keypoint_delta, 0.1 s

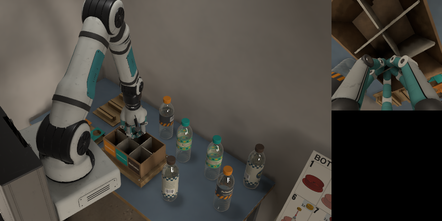R -98 1191 1178, 2 100 0, -75 1 66, 11, tips 0 -13 145, 12 -5 145, 7 12 145, -7 11 145, -12 -5 145. Base. Camera 1294, 2 67 74, 100 -2 0

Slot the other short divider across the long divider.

R500499500510499491490499508t500493501i508499501m505506501r495506501l492499501
